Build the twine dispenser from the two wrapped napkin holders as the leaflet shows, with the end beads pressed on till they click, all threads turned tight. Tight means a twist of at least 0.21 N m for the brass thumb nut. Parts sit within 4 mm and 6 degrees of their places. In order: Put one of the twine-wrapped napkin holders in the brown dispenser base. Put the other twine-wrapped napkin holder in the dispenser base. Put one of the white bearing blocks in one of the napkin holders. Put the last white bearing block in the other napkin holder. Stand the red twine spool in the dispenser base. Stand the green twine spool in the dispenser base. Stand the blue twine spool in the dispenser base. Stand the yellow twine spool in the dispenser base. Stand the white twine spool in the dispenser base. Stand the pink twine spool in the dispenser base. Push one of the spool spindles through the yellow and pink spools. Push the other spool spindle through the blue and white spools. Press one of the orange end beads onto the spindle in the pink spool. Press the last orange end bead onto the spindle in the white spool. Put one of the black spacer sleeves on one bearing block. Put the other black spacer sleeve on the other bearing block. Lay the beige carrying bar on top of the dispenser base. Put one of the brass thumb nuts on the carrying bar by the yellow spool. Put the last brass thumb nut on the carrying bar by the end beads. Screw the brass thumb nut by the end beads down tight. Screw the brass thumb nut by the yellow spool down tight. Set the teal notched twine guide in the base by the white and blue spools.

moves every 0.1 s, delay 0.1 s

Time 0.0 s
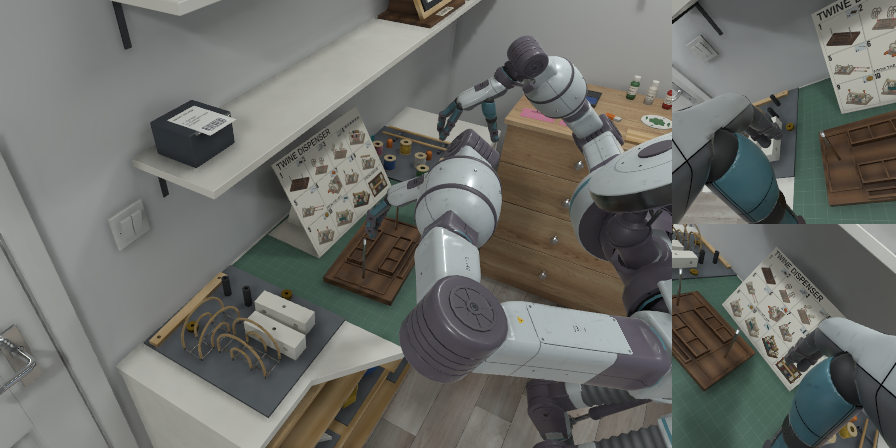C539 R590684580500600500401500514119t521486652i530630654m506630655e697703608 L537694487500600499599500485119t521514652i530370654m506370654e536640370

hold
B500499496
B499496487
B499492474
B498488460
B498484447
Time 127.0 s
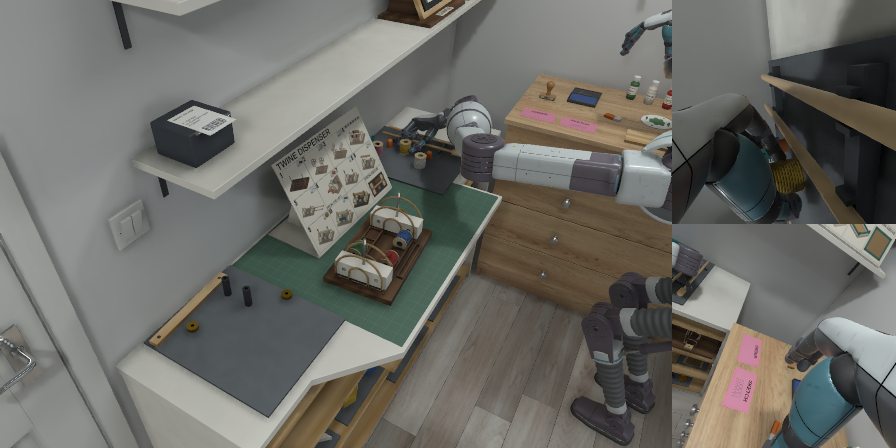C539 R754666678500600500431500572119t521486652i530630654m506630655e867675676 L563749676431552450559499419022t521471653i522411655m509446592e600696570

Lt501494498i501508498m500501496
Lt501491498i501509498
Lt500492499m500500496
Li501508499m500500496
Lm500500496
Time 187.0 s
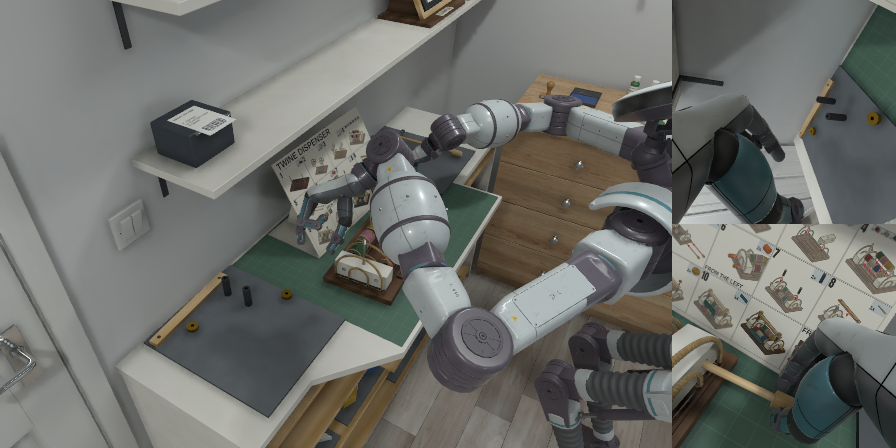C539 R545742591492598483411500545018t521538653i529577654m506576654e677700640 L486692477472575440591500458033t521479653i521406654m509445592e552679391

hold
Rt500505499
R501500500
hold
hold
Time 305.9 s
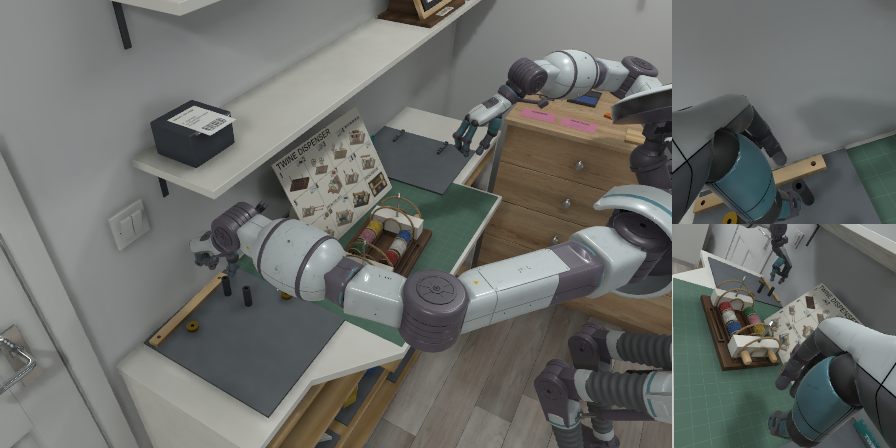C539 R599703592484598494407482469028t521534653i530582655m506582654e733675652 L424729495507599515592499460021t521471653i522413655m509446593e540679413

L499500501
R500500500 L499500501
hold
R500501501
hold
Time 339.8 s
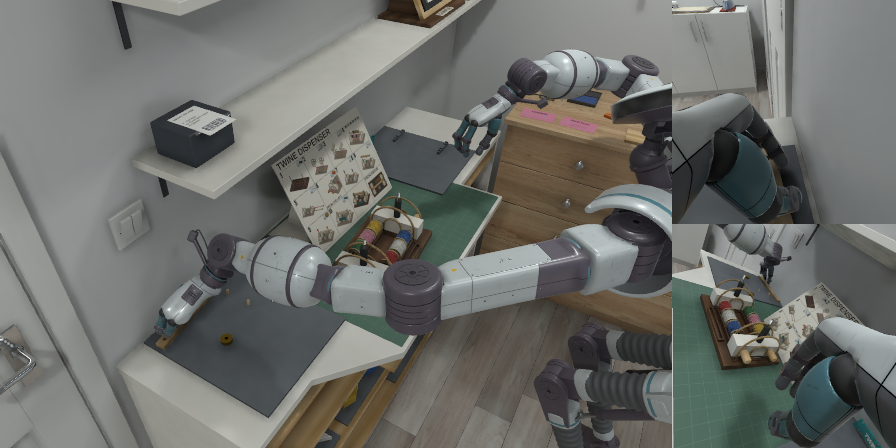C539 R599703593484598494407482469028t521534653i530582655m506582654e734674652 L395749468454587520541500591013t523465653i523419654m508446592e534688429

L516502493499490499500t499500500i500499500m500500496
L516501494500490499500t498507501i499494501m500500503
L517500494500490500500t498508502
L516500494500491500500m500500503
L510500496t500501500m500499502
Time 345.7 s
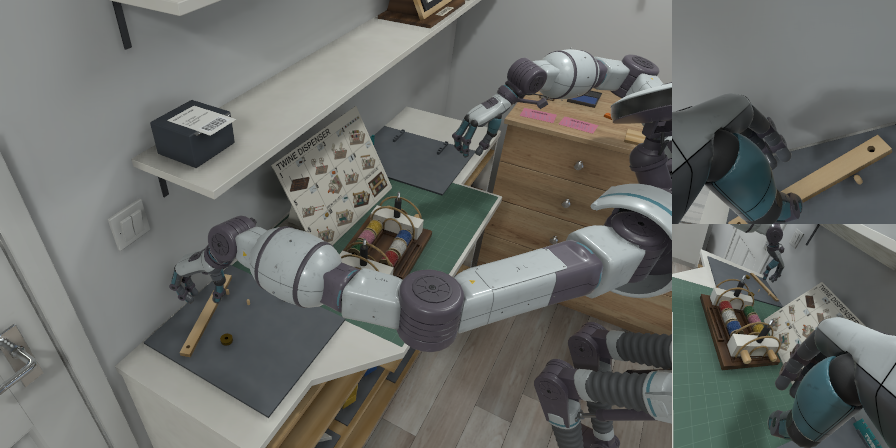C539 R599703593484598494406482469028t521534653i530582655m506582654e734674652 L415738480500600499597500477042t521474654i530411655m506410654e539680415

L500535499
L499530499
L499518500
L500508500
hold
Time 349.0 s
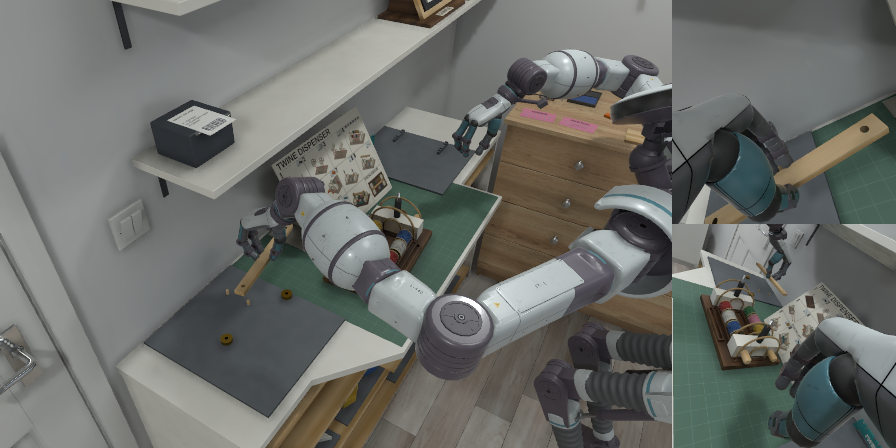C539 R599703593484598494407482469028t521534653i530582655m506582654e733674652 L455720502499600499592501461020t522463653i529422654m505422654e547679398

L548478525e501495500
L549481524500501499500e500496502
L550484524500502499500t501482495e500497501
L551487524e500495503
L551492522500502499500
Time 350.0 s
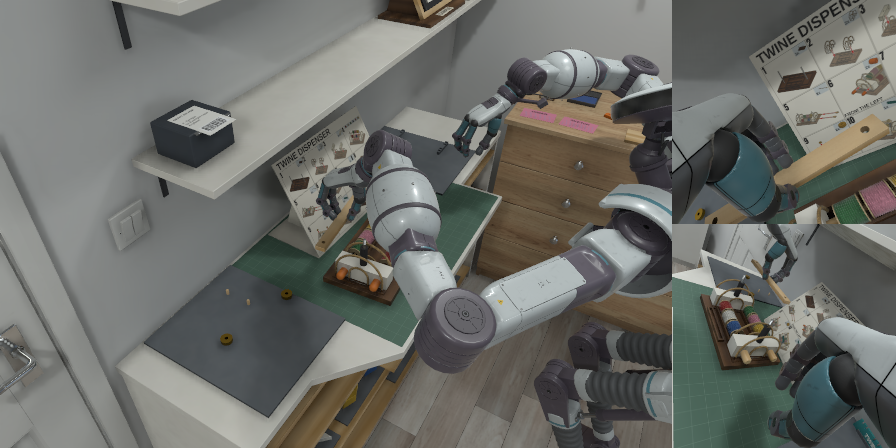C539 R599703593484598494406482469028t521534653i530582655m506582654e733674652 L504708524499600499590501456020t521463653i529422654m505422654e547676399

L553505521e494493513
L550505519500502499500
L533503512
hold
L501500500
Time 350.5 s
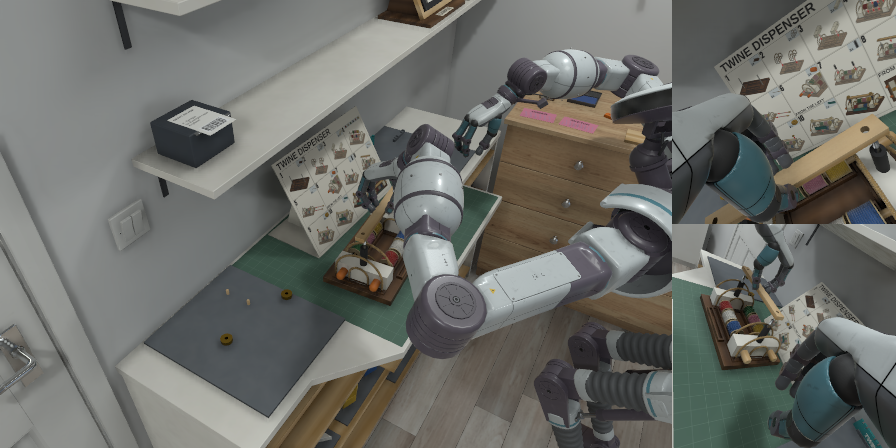C539 R599703593484598494406482469028t521534653i530582655m506582654e733674652 L528710533499600499588501453020t521463653i529422654m505422654e544674405

L499500500
hold
Lt501483495m501507497
hold
L500500501
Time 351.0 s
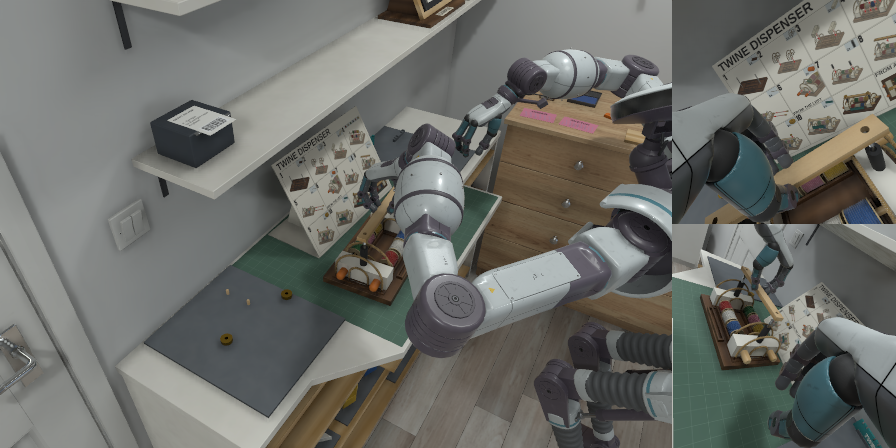C539 R599703593484598494407482469028t521534653i530582655m506582654e733674652 L529710533500600499588500453020t521463653i529422654m505422654e543674405

hold
hold
hold
L500501500499500500500
L500503501
L500505501498500499500
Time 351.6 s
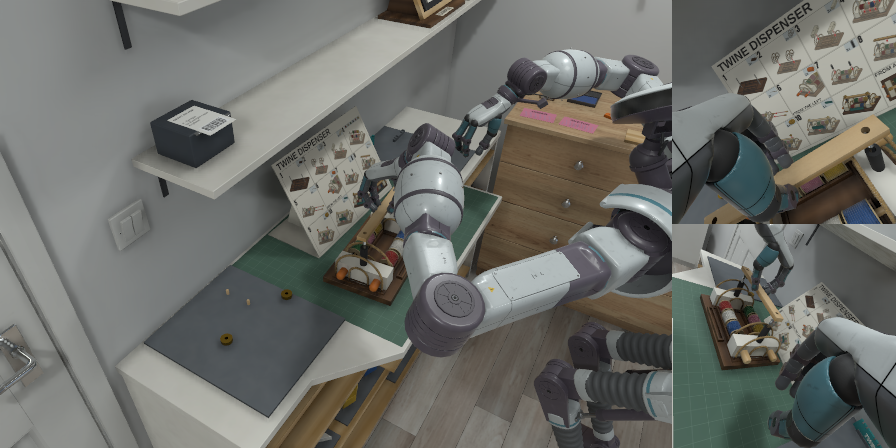C539 R599703593484598494407482469028t521534653i530582655m506582654e733674652 L528710533500600499588500453020t521463653i529422654m506422654e543674406

L500506501
L500506500
L500505500
L500505500
L500505500
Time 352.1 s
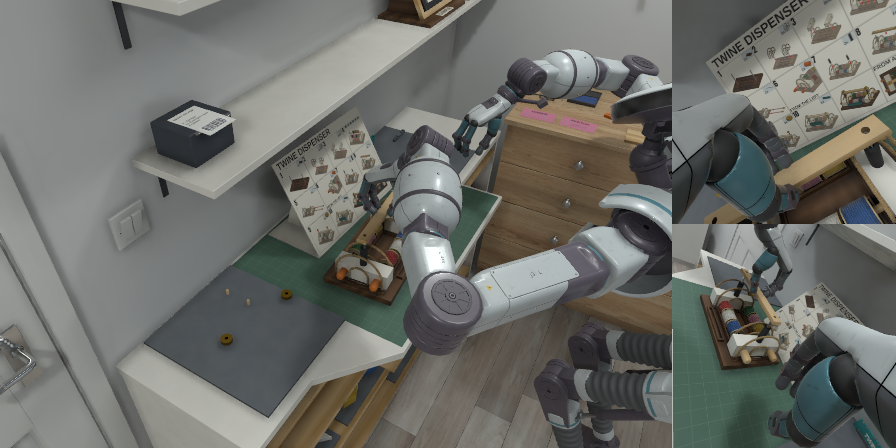C539 R599703593484598494407482469028t521534653i530582655m506582654e733674652 L529713533501600497588498453020t521463653i529422654m506422654e543674407

L500504500
L500502500
hold
hold
hold
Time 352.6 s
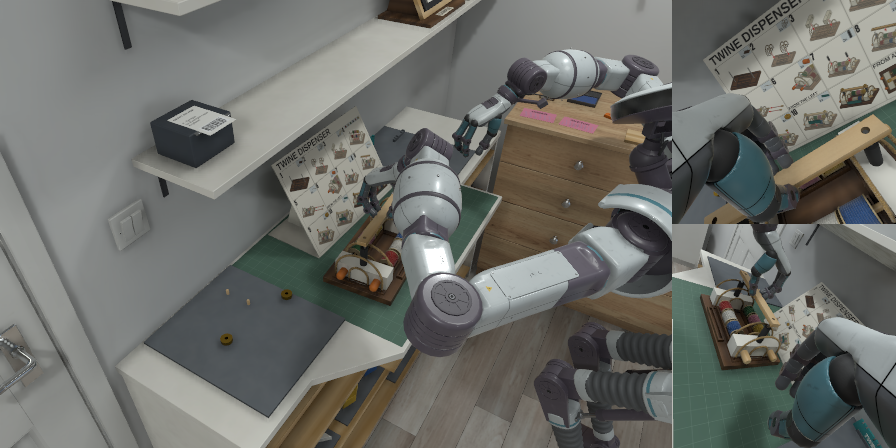C539 R599703593484598494407482469028t521534653i530582655m506582654e733674652 L529714533501600497588498453020t521463653i529422654m506422654e543675407

L500500500
hold
L500500499
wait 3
L500507500
L500513500
L500515500
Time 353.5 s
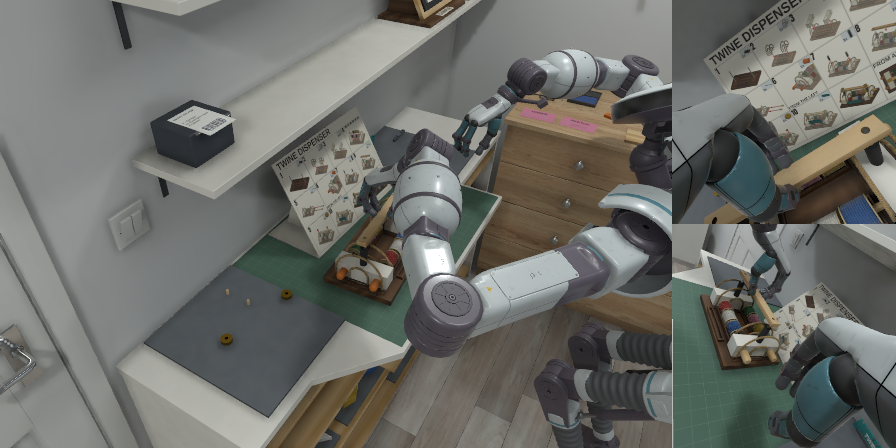C539 R599703593484598494407482469028t521534653i530582655m506582654e734674652 L529715533501600497588498453020t521463653i529422654m506422654e543675406

L500511500
L500506500
hold
hold
hold
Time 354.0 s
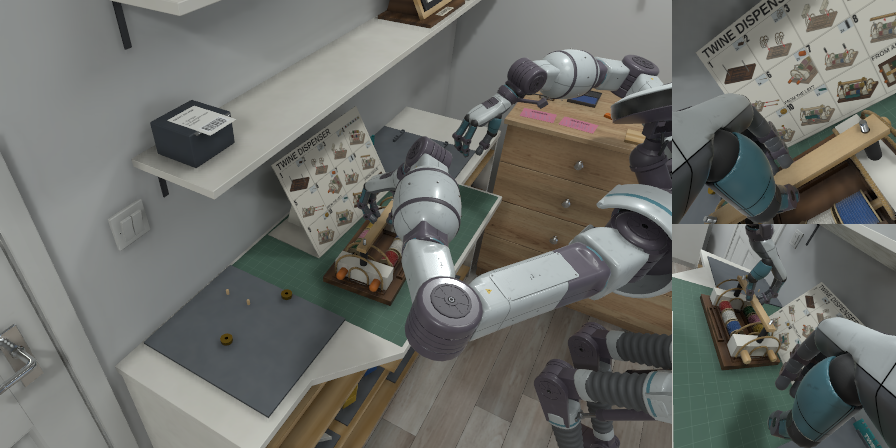C539 R599703593484598494407482469028t521534653i530582655m506582654e734674652 L529719533500600497588498453022t521464653i530422655m506422654e543676406

Lt500491498i500506499m500504499
Lt500499500i500500501m500501500
Lt500501500i500499500m500499500
hold
Lt500500499i500499499m500499499
Lt500501500m500499500
Lt500505500i500495500m500494500
Lt500507500i500493500m500493500
Lt500505500m500494500
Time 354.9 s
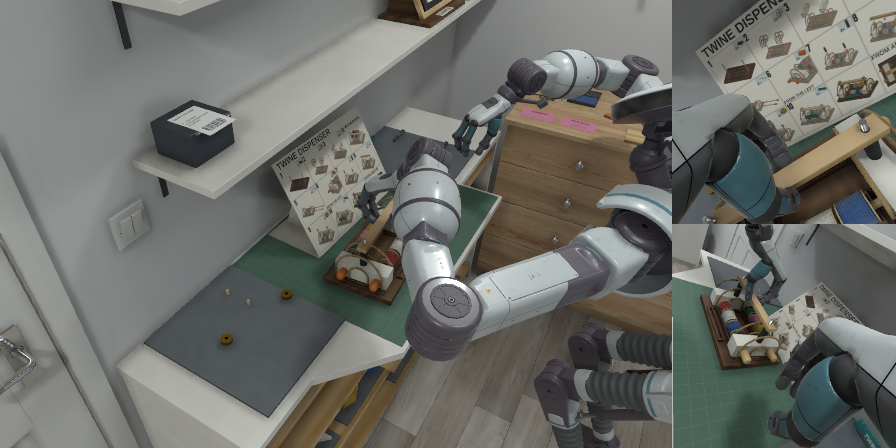C539 R599703593484598494407482469028t521534653i530582655m506582654e734674652 L529720533501600497588498453028t521467653i530419654m506419654e543676406

Lt500501500
L500491500
L499474500
L490469493
L475481481e510498482
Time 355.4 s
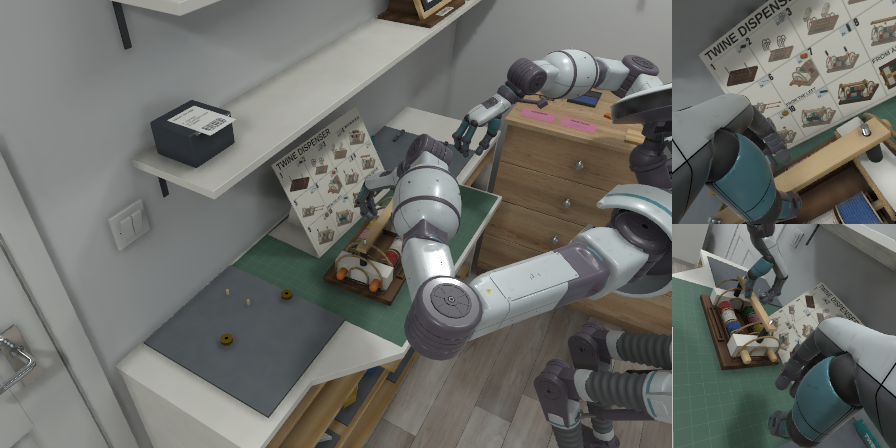C539 R599703593484598494406482469028t521534653i530582655m506582654e733674652 L528716533501600498588498453037t521471653i530413654m506413654e543676406

L470495477
L481500485501499500500
hold
hold
L500500501
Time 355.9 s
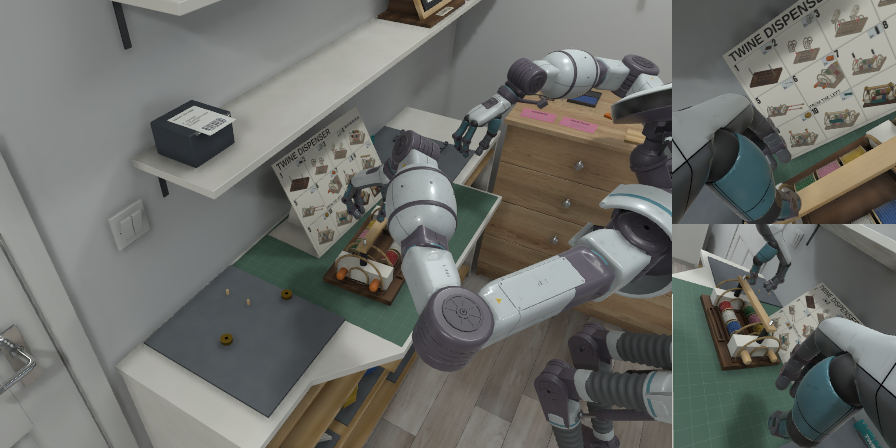C539 R599703592484598494407483469028t521534653i530582655m506582654e734674652 L519711526501600498588498453037t521471653i530413654m506413654e546676400

Li500499500m500500501
Lt500505501i499493502m500505498
Lt500517503i497482503m501520484
Lt500529502i494469501m502531460
Lt501531499i494470498m502522455
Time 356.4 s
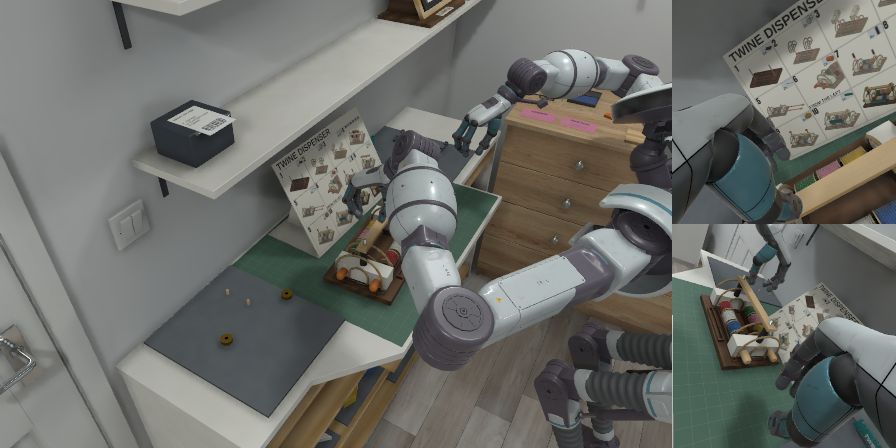C539 R599703593484598494407482469028t521534653i530582655m506582654e734674652 L519711526500600498588499453044t521478655i528404656m506422648e546676400

Lt501525496i496478496m501509466
Li498490497m501502479
hold
Lm500501494
hold
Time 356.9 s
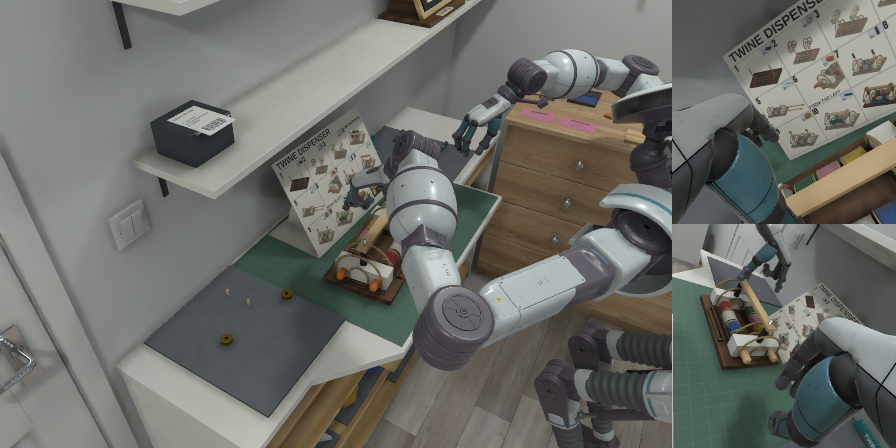C539 R599703593484598494407482469028t521534653i530582655m506582654e734674652 L519711527500600498588499453085t522513652i522371653m508445595e546676400

L497500498t500494501i500502500
L483499485t500490501i500505501
L466498471t499488501i499507502
L456498461500499500500t499489500i499508501
L454499460t500490500i500510500
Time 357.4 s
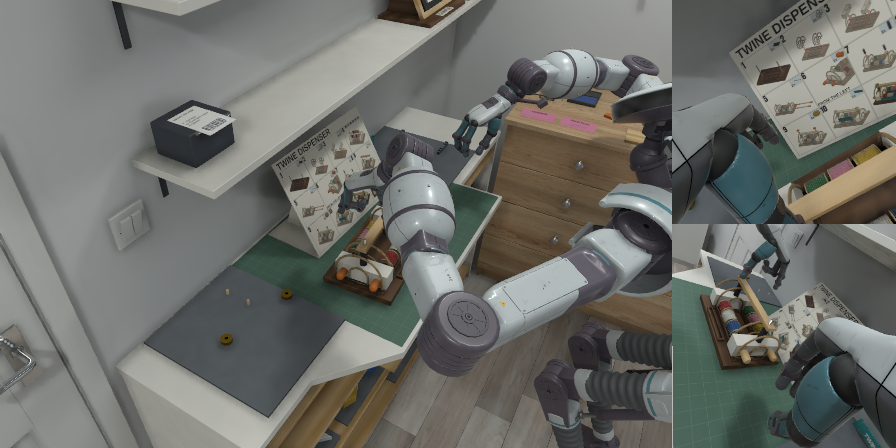C539 R599703593483598494407482469028t521534653i530582655m506582654e734674652 L513711521500600498588499453073t522504653i522375654m508446593e549677396

L455501462500499500500t500490500i500510500
L456501464t500490500i500510500
L456503464500498501500t500489500i500510500
L455507464t500489500i500510500
L453511465501498501500t500490500i500510500
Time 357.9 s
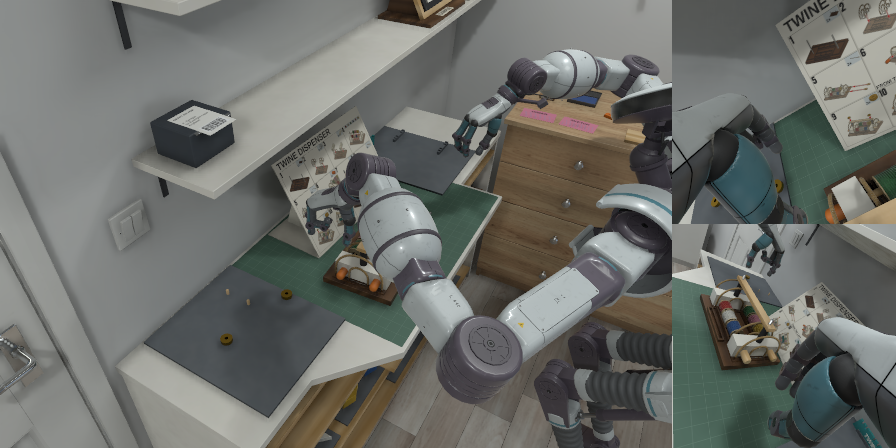C539 R599703593483598494407482469028t521534653i530582655m506582654e734674652 L491711503501600498589498455047t521487653i521393655m508446593e555680386

L453514466t500491500i500511500
L453517467501498501500t500499500i500510500
L454519468500498501500t500499500i500505500
L454521467500498501500t500502500i500501500
L455522467500498501500t500495499i500505499m500500499
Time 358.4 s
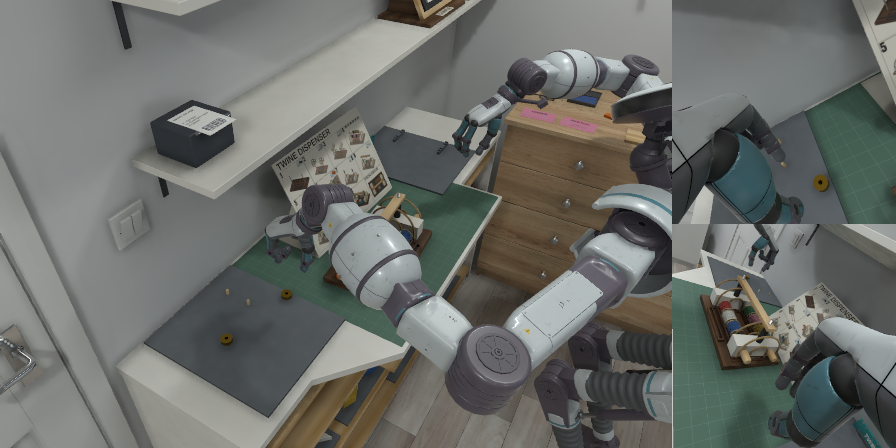C539 R599703593483598494407482469028t521534653i530582655m506582654e734674652 L467718486501600499590499457030t521478653i522407655m508446592e558681383

L456523467t500499500i500502500m500500501
L457523467
L458524467t501494499i501506499m500500499
L458524467t500499500i500501500m500499500
L459525466t500498500i500502500
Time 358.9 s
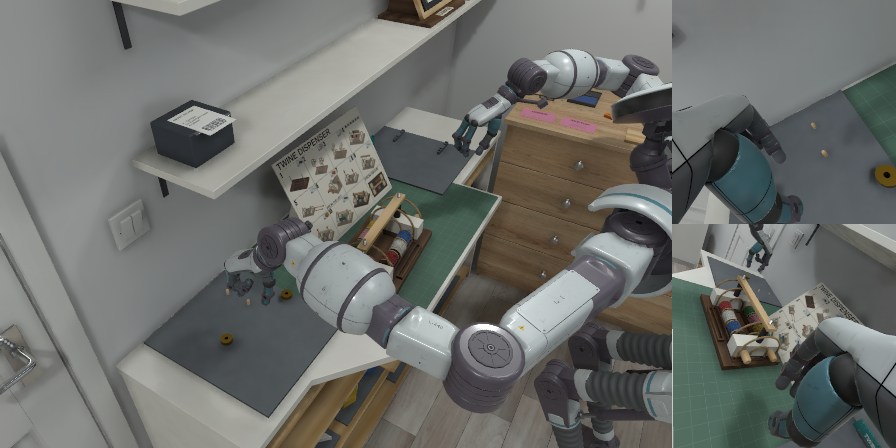C539 R599703593483598494407482469028t521534653i530582655m506582654e734674652 L445729469501600499591499459026t522475653i522411654m508446592e556682385

L461523468500499501500t499502501i499497501
L474515479
Lt500501500
hold
hold
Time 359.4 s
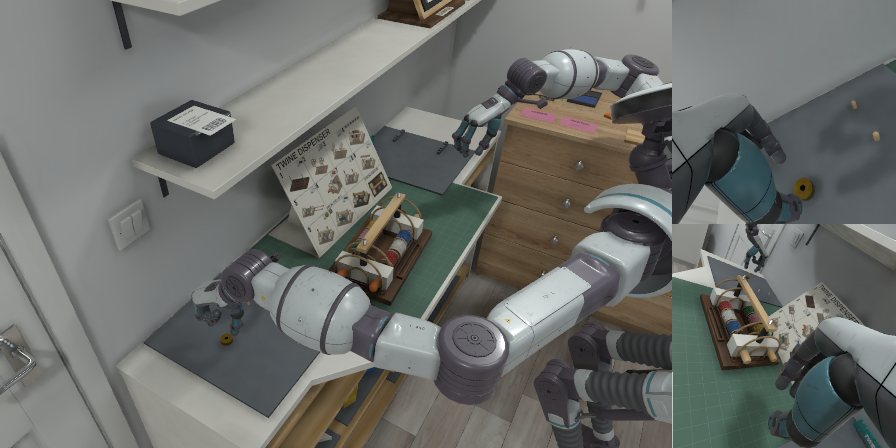C539 R599703593484598494406483469028t521534653i530582655m506582654e734674652 L430738456501600499591499459027t521475653i522409655m508445593e553683390

hold
L500518501
L500533501
L500537500
L499525500
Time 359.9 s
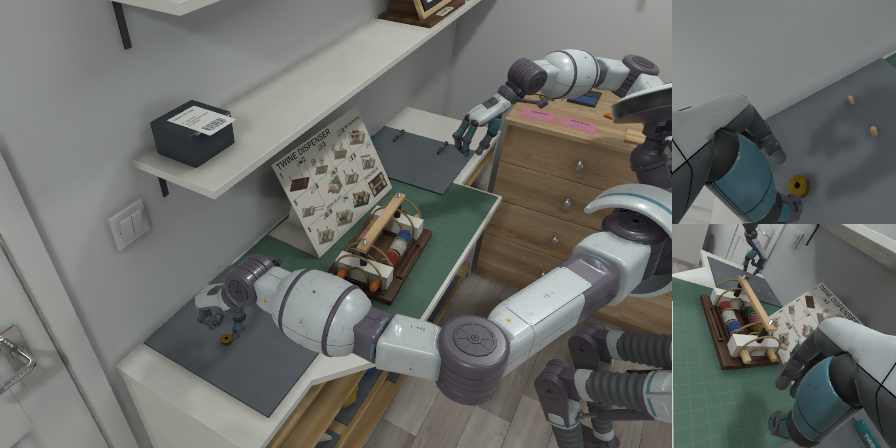C539 R599703593484598494407482469028t521534653i530582655m506582654e734674652 L430744457500600499591499459027t521475653i522409655m508445593e553684390

L500512500
hold
hold
Lt500498500i500504499
Lt500495500i501507500
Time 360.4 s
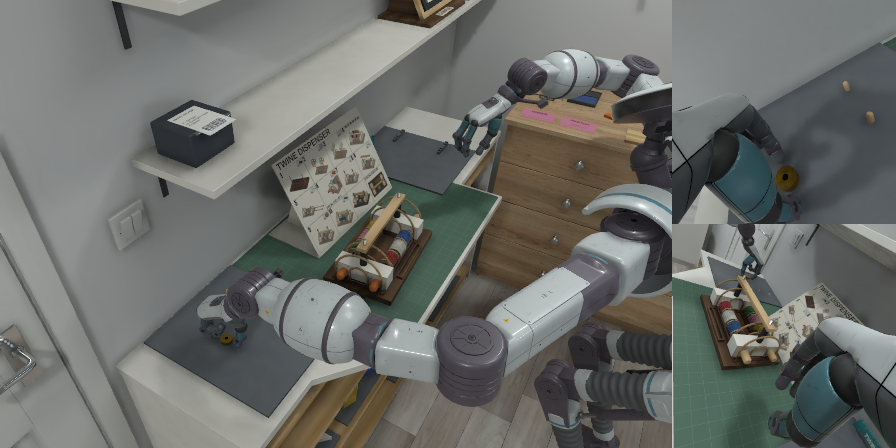C539 R599703593483598494407482469028t521534653i530582655m506582654e734674652 L430750457500600499591500459027t521475653i522409655m508445593e553685390

Lt500492500i501510500
Lt500490500i501512500
L500502500t500490500i501507499
Lt500497500i501506500
Lt501500499i501505499
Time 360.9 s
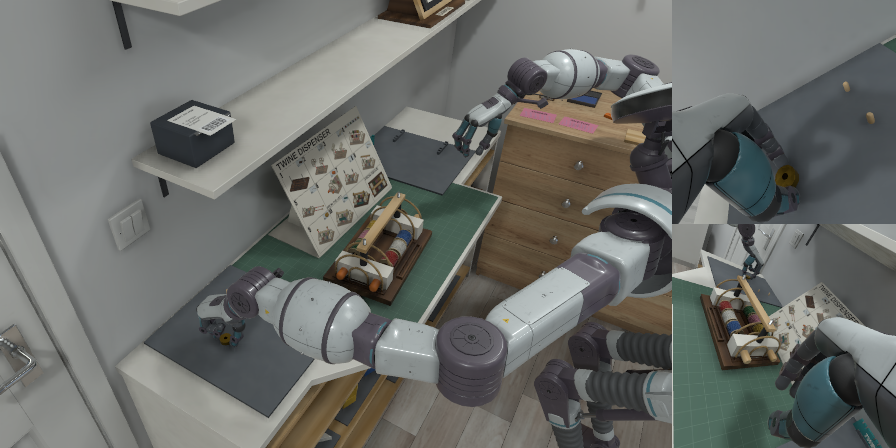C539 R599703593484598494407482469028t521534653i530582655m506582654e734674652 L430750457500600499591500459013t521465654i523418655m508445593e553685390

Lt500497499i501509498m500500497
Lt501492498i502511497m500501496
Lm500500496
Lt501490498m500500496
Li501509498m500500496
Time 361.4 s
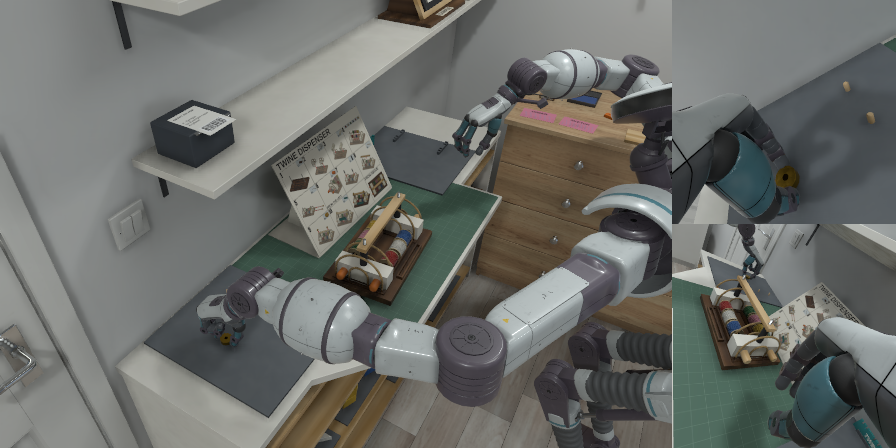C539 R599703593484598494407482469028t521534653i530582655m506582654e734674652 L430750457500600499591500459012t521466653i524421655m508445588e553685390

Lm500500496
Lt502491498m500500496
L501496500
L502486501m500500496
L509477509
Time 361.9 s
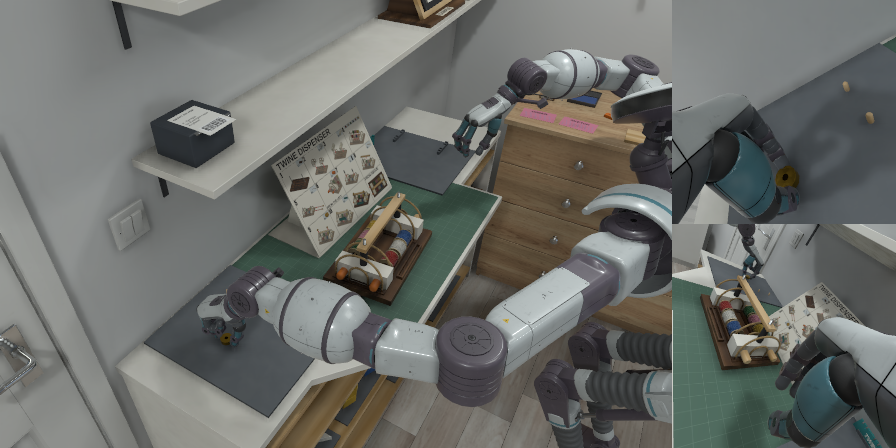C539 R599703593484598494406482469028t521534653i530582655m506582654e734674652 L430750457500600499591500459012t521465653i524421655m508445582e553685390

L522473521
L534474532500501500500m500499498
L539476537
L541478538
L541479538500501499500
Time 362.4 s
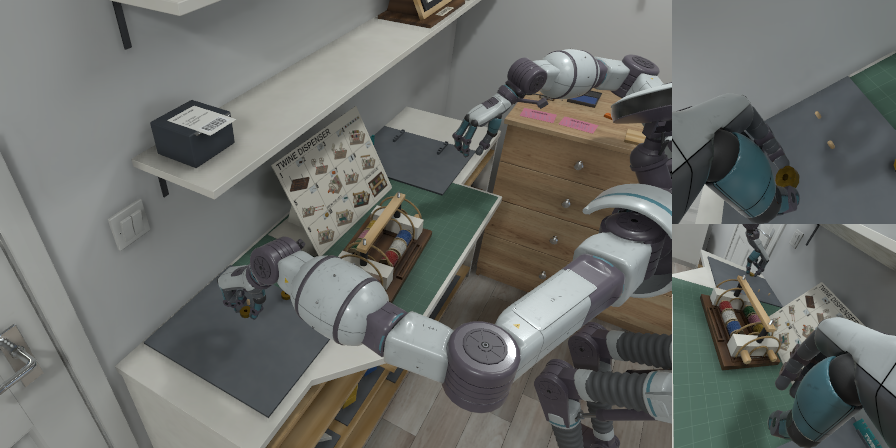C539 R599703593484598494407482469028t521534653i530582655m506582654e734674652 L444737470499600499591500459012t521465653i524421655m508444578e556683386

L541479538
L541479539
L541479539500501499500
L542479540
L542480540500501499500
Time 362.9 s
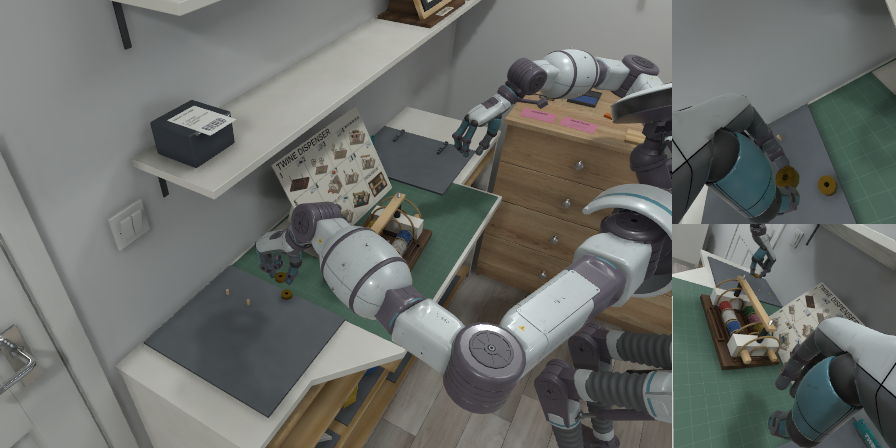C539 R599703593484598494406483469028t521534653i530582655m506582654e733674652 L464727489499600499591500458012t521465653i524421655m508444578e557682384

L542481540500501499500
L542481540500502499500
Re500500501 L543482540e489497515
L543483540e487496517
L543484539500501500500t503491498e486496520
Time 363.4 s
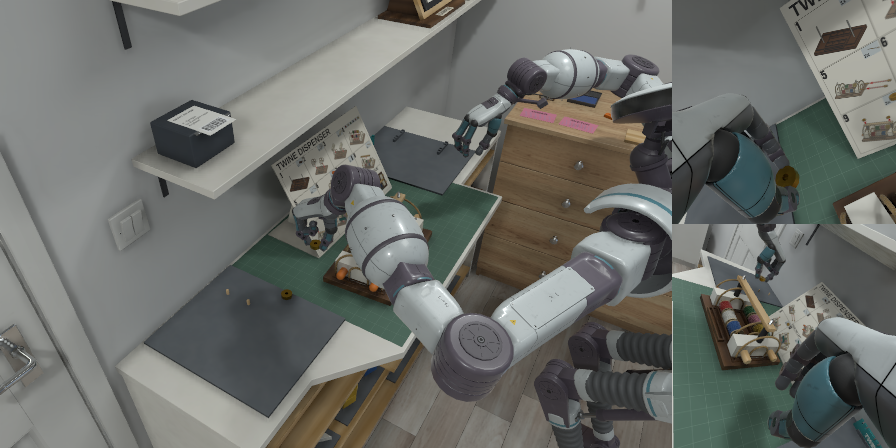C539 R599703593484598494406483469028t521534653i530582655m506582654e733674652 L486717508500600499590500456012t521465653i524421655m508444578e553682389

L543487539e484497524
L543488539500501499500e484496525
L543490540500501499500
L544493540500502499500
L544496540
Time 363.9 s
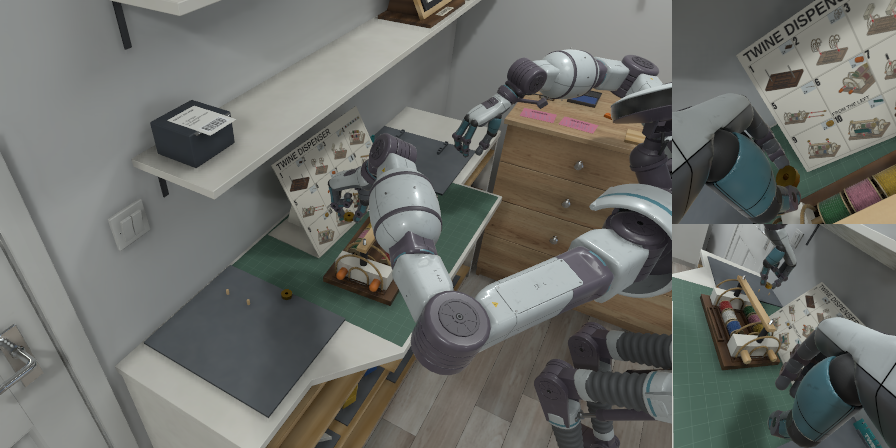C539 R599703593484598494406483469028t521534653i530582655m506582654e733674652 L508711528499600500589500455012t522465653i524421655m508444578e546680401

L545497540e482495538
L545498540500501500500e483494541
L545499540e484493544
L545500540e484496547
L545500540500501499500e485496550
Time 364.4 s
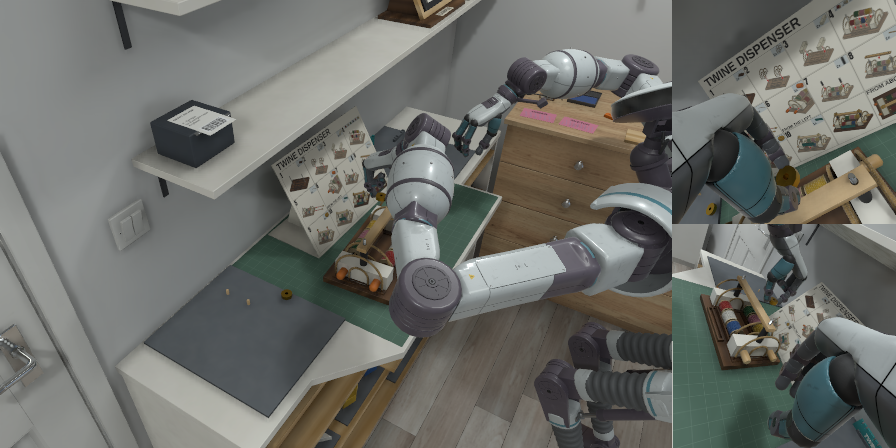C539 R599703593484598494406483469028t521534653i530582655m506582654e733673652 L530710548499600500588501453012t522465653i524421655m508444578e537678420

L535501532e489497541
L518498518
hold
hold
hold
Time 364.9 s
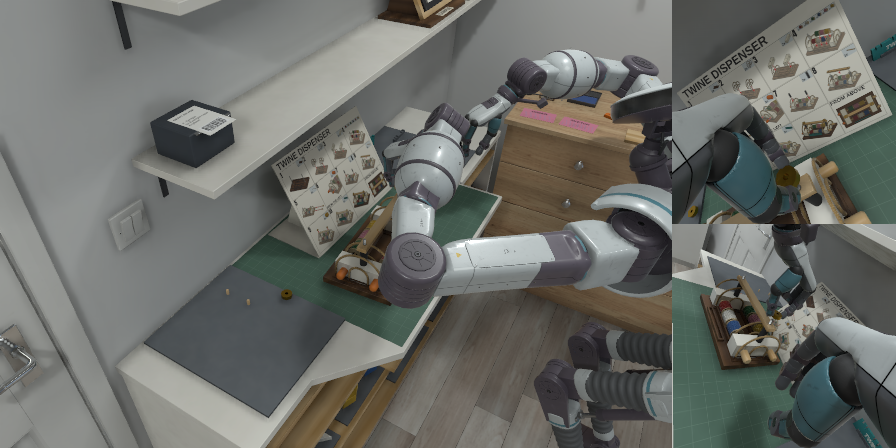C539 R599703593484598494407482469028t521534653i530582655m506582654e733674652 L542710558500600499588500453012t522465653i524421655m508444578e533676436

hold
hold
hold
L500500501
hold
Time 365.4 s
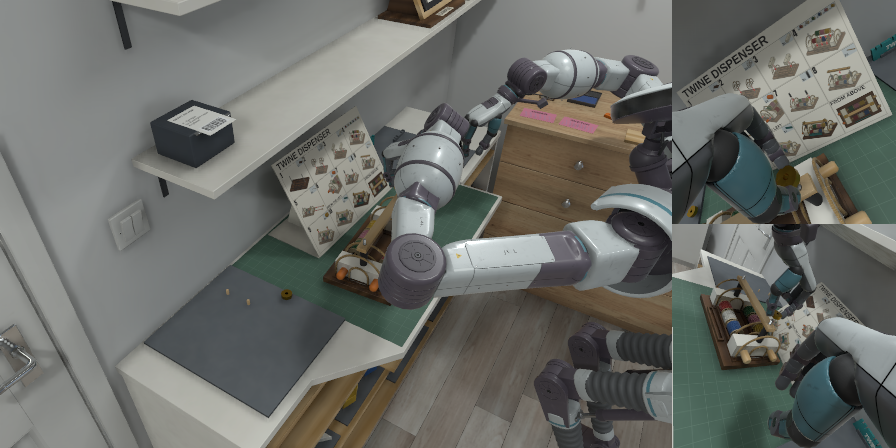C539 R599703593484598494407482469028t521534653i530582655m506582654e733674652 L542710558500600500588500453012t522465653i524421655m508444578e533676435

hold
hold
hold
L500502499499500501500
L500504499
L500506499
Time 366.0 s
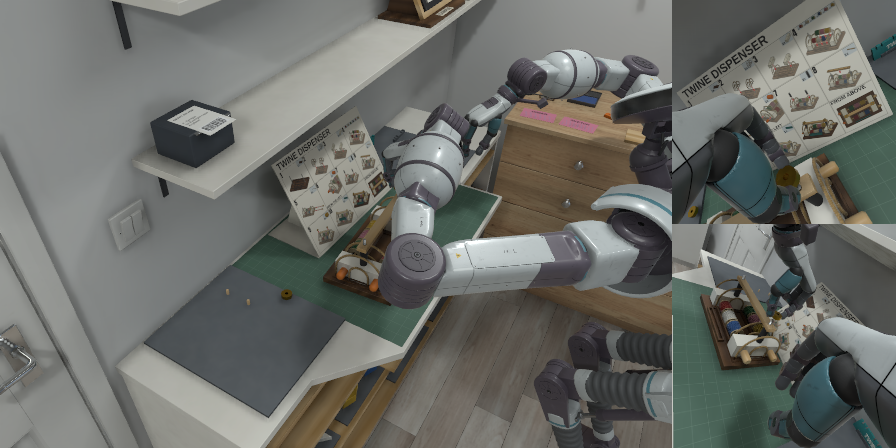C539 R599703593484598494407482469028t521534653i530582655m506582654e733674652 L541711558499600499588500453012t522465653i524421655m508444578e533676436

L500506500
L500506500
L500505500
L500505500
L500505500
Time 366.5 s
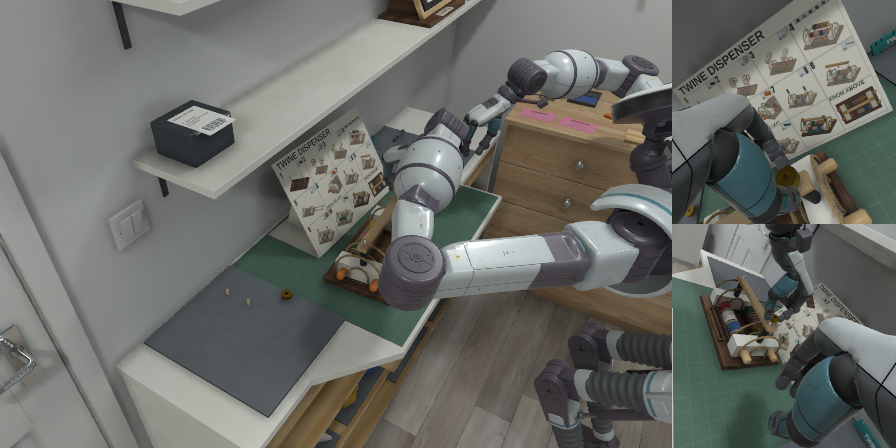C539 R599703593484598494407482469028t521534653i530582655m506582654e733674652 L542713558499600499588500453012t522465653i524421655m508444578e533677436

L500505500
L500505500
L500505500
L500500500
hold
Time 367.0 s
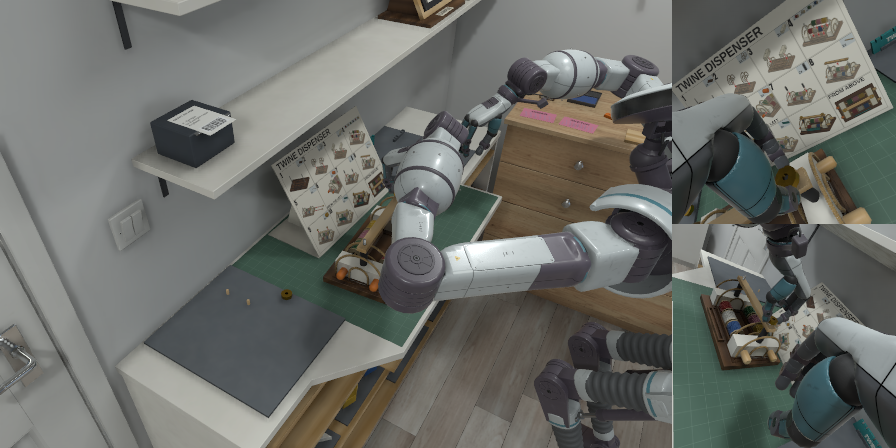C539 R599703593484598494407482469028t521534653i530582655m506582654e733674652 L542715558499600499588500453012t522465653i523421655m508444578e533678435

L500500501
hold
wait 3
Rt500498500i500503500m500499500
Rt499487502i498515502m500489492
Rt500474502i495528502m501474470
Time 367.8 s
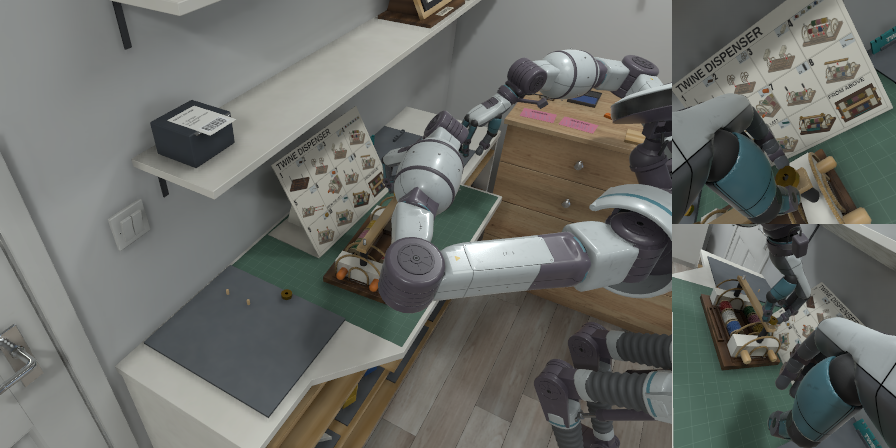C539 R599703593484598494407482469030t521532653i530585655m506581654e733674652 L542715558499600499588500453013t522465653i523421655m508444578e533678435

Rt500462499i493538498m502475452
Rt501470498i494527497m501489457
Rt501480497i497517496m501498473
Rt500490498m501500488
hold
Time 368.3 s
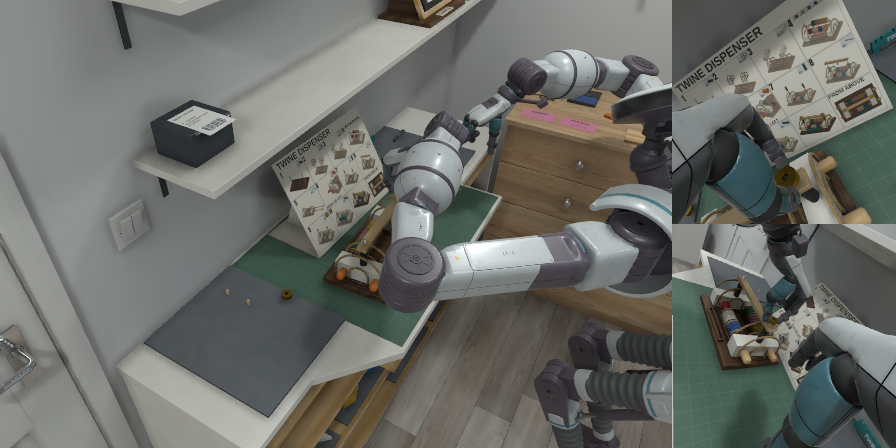C539 R599703593484598494407482469081t522489653i522628653m508555596e733674652 L542715558499600499588500453013t522465653i523421655m508444578e533678435

Lt501491498
Lt500496499i500504499
Lt501500500i500499500
Lt500501500
hold
Lt501501500i500499500
Lt501501500
Lt500505500i499494500m500500502
Lt500508500i499491500m500501507
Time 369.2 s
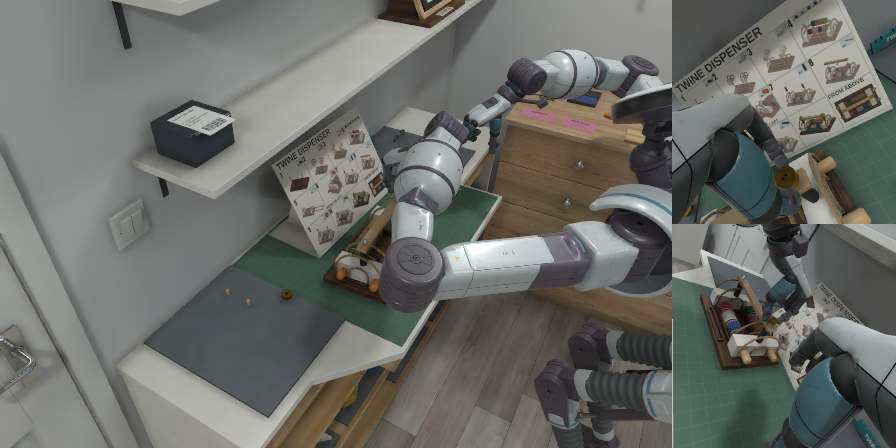C539 R599703593484598494406482469085t521486652i522629653m509554593e733674652 L542715558499600499588500453016t522468653i523418655m508444578e533678435

Lm500500507
Lt499503500m500500507
Lm500500507
Lm500500503
L499492500m500500503
